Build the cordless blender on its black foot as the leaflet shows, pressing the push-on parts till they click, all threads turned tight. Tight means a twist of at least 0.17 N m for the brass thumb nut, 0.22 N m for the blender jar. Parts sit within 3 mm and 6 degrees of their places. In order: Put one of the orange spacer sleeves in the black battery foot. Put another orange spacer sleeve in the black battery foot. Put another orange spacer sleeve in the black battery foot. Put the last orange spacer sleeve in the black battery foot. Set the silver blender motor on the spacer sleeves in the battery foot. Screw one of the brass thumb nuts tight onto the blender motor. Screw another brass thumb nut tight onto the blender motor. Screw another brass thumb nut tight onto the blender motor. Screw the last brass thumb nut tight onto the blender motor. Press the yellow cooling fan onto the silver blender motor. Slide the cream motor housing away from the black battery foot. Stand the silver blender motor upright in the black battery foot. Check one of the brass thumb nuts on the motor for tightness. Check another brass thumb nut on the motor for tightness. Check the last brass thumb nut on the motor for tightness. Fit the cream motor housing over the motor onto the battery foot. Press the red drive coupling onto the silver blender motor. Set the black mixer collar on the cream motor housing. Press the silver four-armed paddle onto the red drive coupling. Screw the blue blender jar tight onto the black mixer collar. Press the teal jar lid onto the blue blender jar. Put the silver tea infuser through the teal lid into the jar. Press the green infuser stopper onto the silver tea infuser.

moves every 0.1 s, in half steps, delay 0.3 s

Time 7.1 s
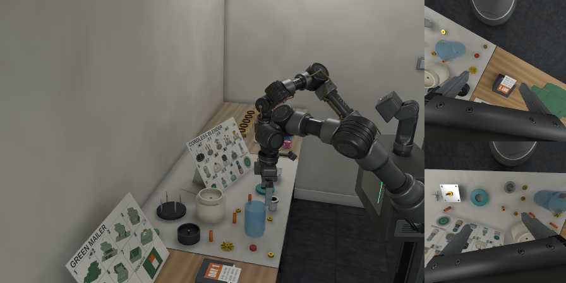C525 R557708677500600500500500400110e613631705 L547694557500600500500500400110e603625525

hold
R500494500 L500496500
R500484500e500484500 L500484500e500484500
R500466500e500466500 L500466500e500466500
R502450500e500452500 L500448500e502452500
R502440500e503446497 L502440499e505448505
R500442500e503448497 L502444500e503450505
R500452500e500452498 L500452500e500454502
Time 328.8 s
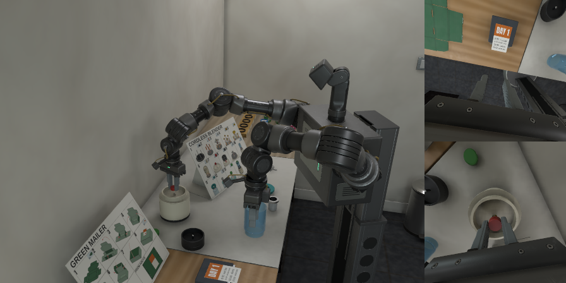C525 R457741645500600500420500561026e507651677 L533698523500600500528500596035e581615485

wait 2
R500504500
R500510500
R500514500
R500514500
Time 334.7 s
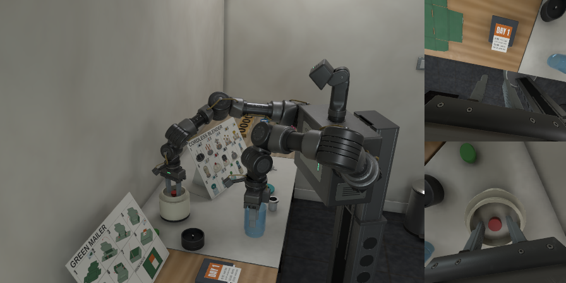C525 R457747645500600500420500561046e506655676 L533698522500600500528500596035e581615485

R553484381500500500540
R556512378500500500540
R555532380500500500529
R554552385
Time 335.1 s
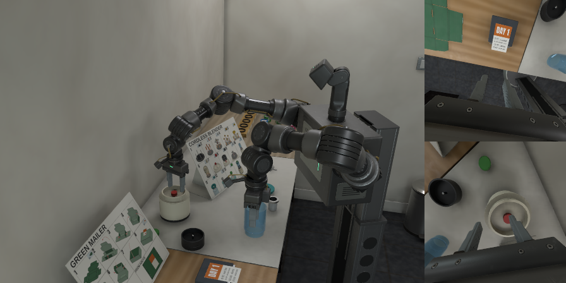C525 R462735634500600500421500561066e508647672 L534698523500600500528500596035e581615485

R550566395
R540572409
R533570423
R522562450
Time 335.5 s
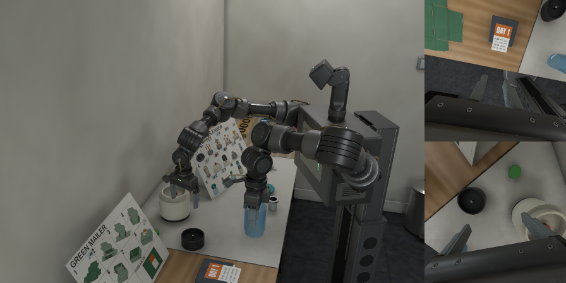C525 R473740610500600500421500561110e510651656 L533698522500600500528500596035e581615485

R515552473
R504532491
R501516496
R500504500
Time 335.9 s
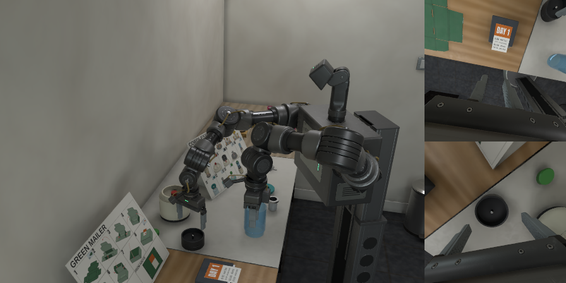C525 R480753595500600500421500561110e513662643 L533698522500600500528500596035e581615485

hold
hold
R500500502
hold
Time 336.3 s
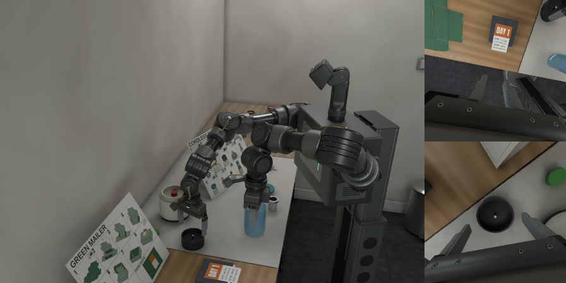C525 R480758594500600500421500561110e513665641 L533698522500600500528500596035e581615485

hold
R500516500
R500532502
R500544502
R498546501500498500500
R500538500
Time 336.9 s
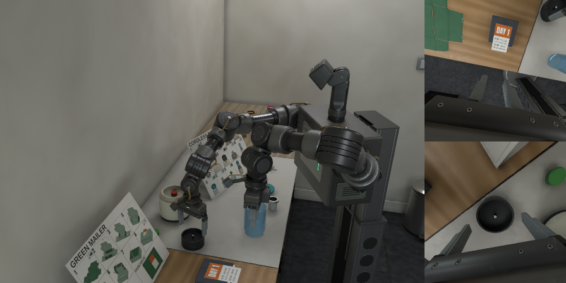C525 R480759594500600500421500561110e513667641 L533698522500600500528500596035e581615485

R502530500
R500516500
hold
hold
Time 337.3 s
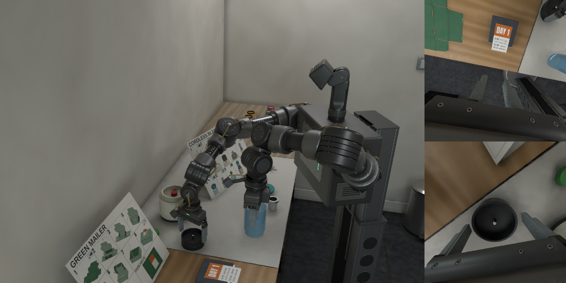C525 R480767594500600500420500560110e514672640 L533698522500600500528500596035e581615485

R500500498500500500460
R500500500500500500460
R502500500500500500460
R502498500500500500460
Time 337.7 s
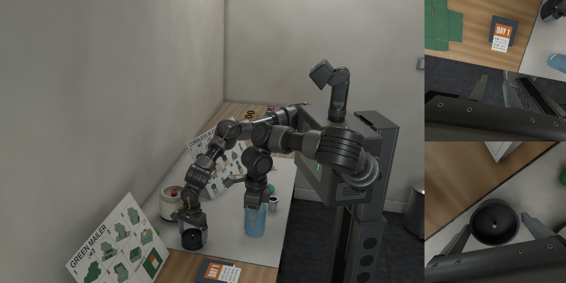C525 R480769594500600500420500560110e514673639 L533698522500600500528500596035e581615485

R500498500500500500490
R500498500500500500490
R500500500500500500490
hold
